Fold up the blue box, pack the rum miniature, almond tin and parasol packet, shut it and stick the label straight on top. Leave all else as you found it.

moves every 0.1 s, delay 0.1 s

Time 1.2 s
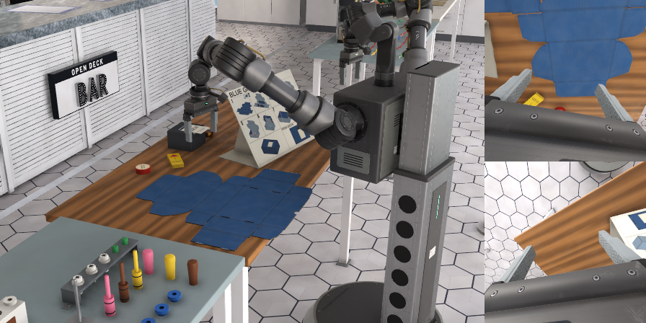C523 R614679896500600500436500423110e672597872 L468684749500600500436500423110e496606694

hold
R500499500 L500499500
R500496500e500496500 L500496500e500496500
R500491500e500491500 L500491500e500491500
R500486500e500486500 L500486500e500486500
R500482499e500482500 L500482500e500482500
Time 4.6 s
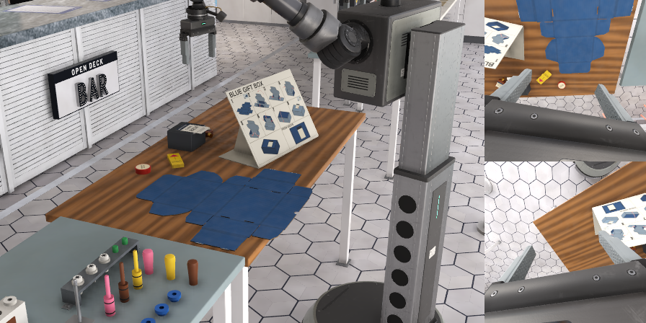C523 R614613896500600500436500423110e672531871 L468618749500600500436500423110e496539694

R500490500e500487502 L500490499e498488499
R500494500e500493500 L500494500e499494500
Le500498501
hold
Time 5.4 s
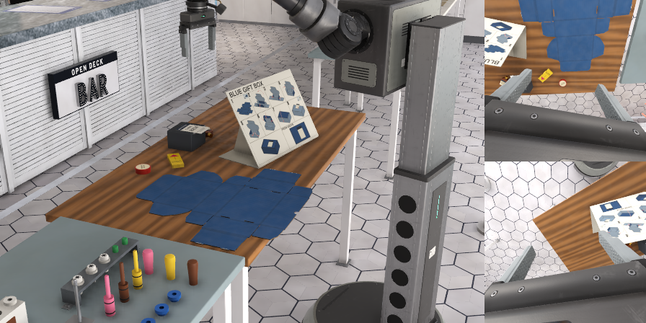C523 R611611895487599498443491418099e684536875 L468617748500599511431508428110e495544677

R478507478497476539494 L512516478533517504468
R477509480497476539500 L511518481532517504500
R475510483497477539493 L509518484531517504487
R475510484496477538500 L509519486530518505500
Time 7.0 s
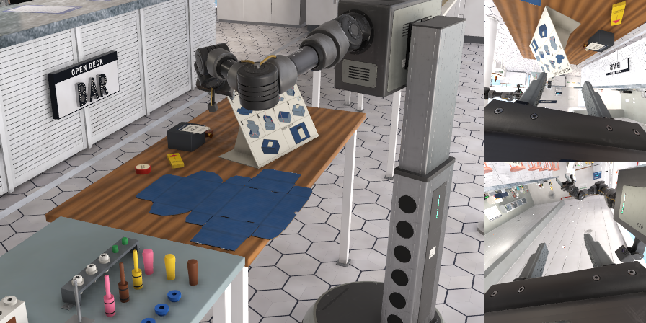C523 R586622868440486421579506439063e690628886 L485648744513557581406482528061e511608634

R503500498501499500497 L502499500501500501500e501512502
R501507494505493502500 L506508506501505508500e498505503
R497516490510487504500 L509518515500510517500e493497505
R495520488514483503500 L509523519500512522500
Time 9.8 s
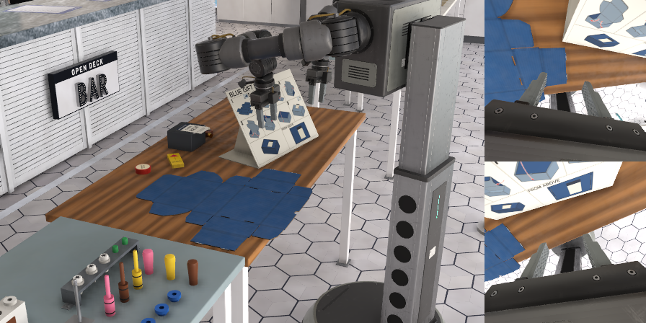C523 R572684838491599489564514576060e611589890 L524684781509599511564486576061e480611728

R500500500
hold
hold
hold
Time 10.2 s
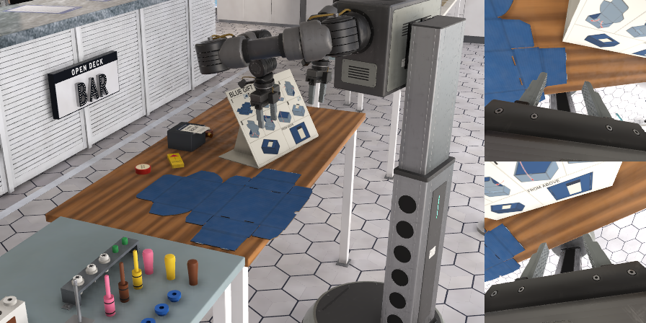C523 R572684838491599490564514576060e611589890 L524684780509599511563486576061e480611728

L500499500 B499500497
B498500490
B496500480
R502500500 B493500470
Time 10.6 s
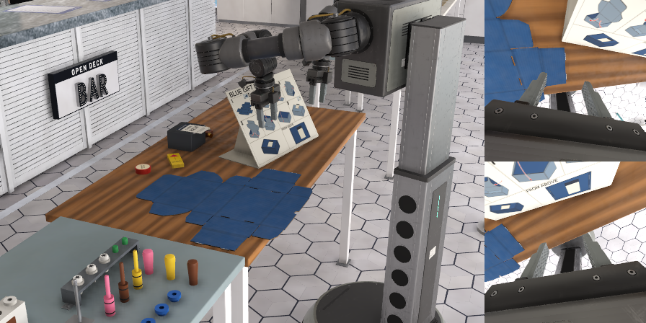C523 R574684838491599490565514575060e615589890 L525684782509599511565486575061e480611731

B491500461
L502499501 B489500454
B488501448
R501500500 B487501441
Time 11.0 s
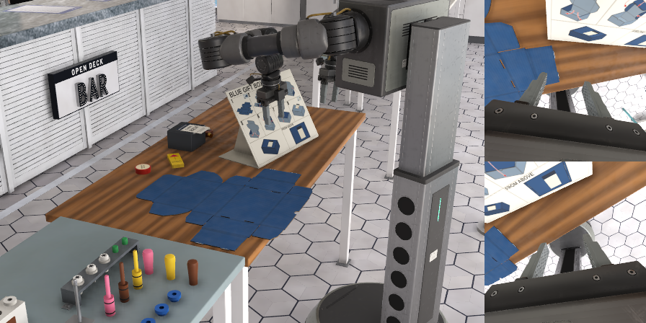C523 R589684841490599491574514566060e638589887 L533684791510599509573486567061e483611747

L500500500 B485501434
B483501429
B482501424
B482501420
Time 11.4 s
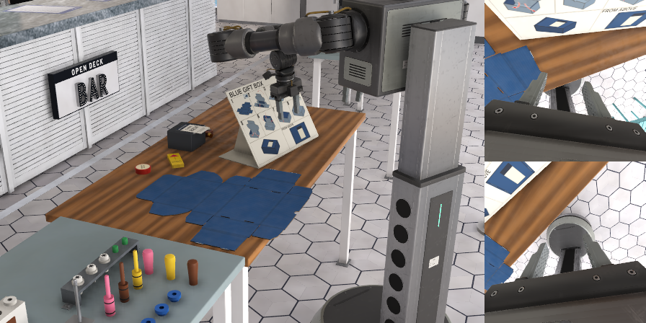C523 R614684842488599493585514550060e672590876 L549684804512599507585486551061e492611772

B481502417
B481502418
L500500500 B481502418
B481502419
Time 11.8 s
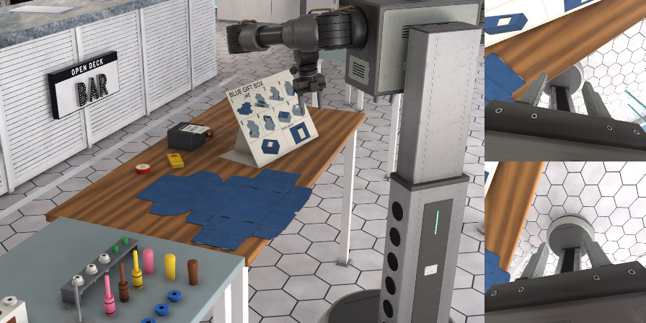C523 R644684836487599496595514528060e709590855 L572684815513599504595486528061e509611798

B482502420
B482502421
B483502426
B483501429
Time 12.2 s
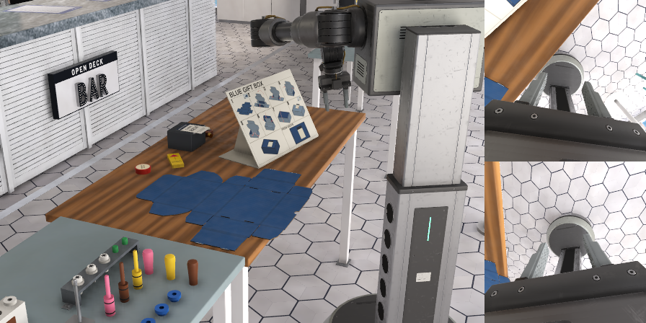C523 R671684823486599500599514504060e738590826 L596684820514599500599486505061e530611819

B485501436
B487501442
B488501446
L499500500 B490501455
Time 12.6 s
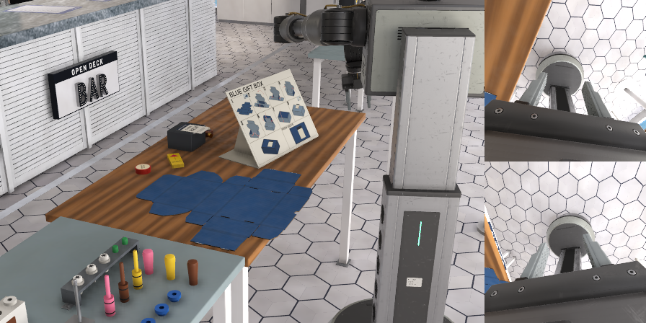C523 R689684809486599502598514486060e755590801 L615684820514599498598486486061e549611830

B491501462
B493501471
R499499501 B496501480
R498500501 B498501489
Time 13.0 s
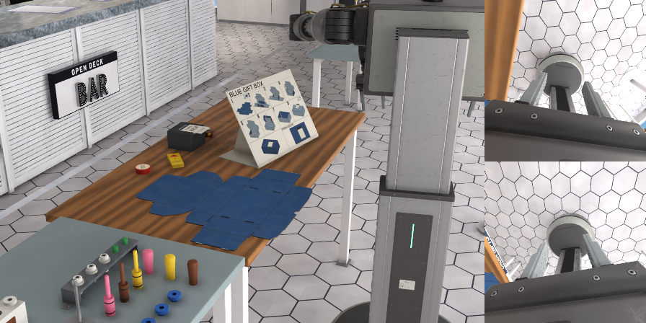C523 R698684799486599504596514475060e762590787 L625684818513599497596486476061e559611835

R498500502 L498501501 B497501498
B489501508
B478500520
B465499533
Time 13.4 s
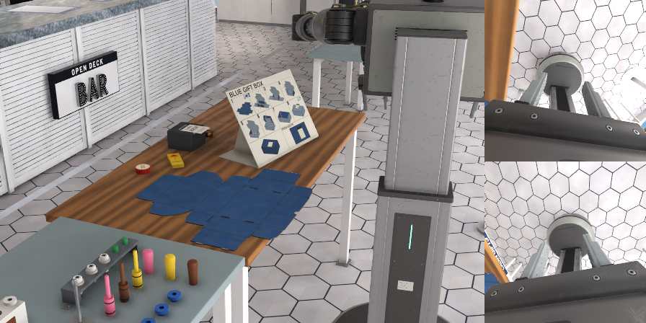C523 R698685797486599503596514475060e760590784 L625685816513599496596486476061e557611829

B454498544
R497498497 L497498496 B444498550
B440497554
L500500500 B435496558
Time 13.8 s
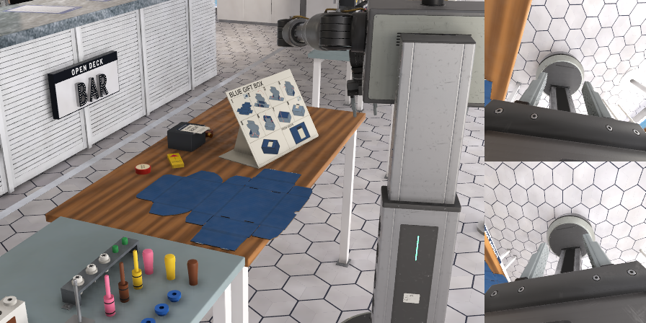C523 R682684783486599502598514487060e745590777 L608684793514599498598486487061e537611796

B435496559
B438496554
B444497548
B451497541
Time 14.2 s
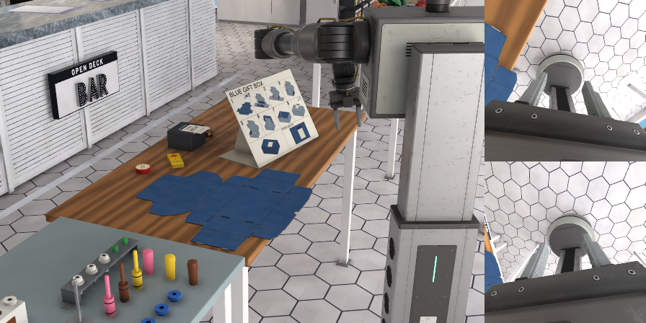C523 R664684763486599500599514503060e727590768 L589684760514599501599486504061e519611753

L502501503 B460498533
B472498523
R501501502 B484499511
R501501502 L501501503 B496499505
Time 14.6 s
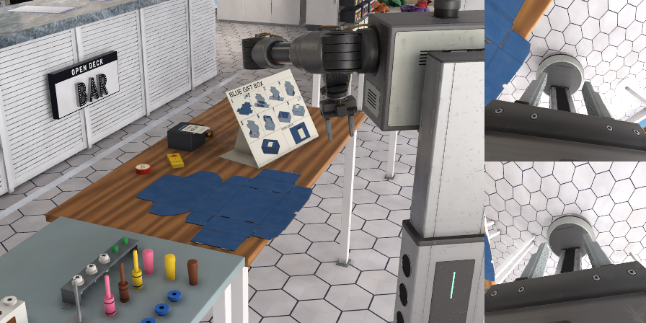C523 R656684750486599499598514512060e720590762 L581684740514599502598486513061e513611731

B502499507
B505499517
B506499529
B508499538
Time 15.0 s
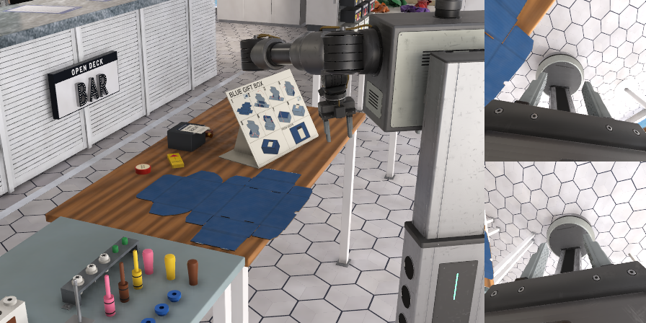C523 R653684752486599498598514515060e715590767 L579684741514599502598486516061e510611728

B509499547
R498500500 B511500555
L499500501 B513500563
B514500568
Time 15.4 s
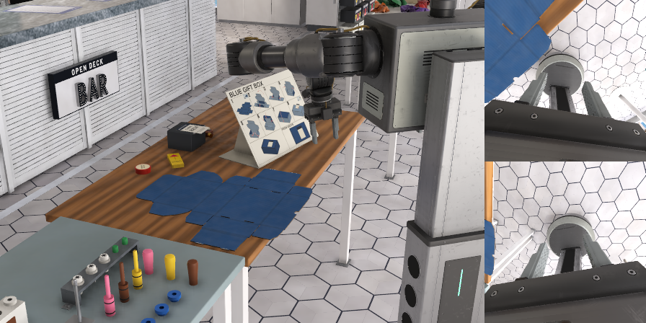C523 R636684758487599496595514529060e693590783 L565684735513599504594486530061e498611712

L499500499 B515500574
B516500580
B517500583
B517501586
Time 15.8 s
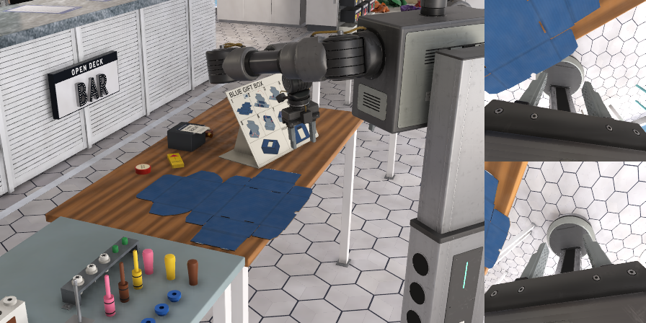C523 R611684762488599493586514549060e660590800 L545684725512599507586486549061e484611687

B517501587
B518501587
B518501584
B517501583
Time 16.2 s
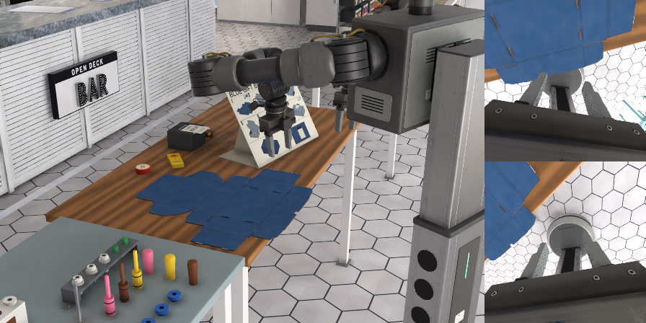C523 R581684761490599491572514568060e620590809 L527684709510599510572486568061e477611657

B516501579
B515501573
B513501567
B512500560
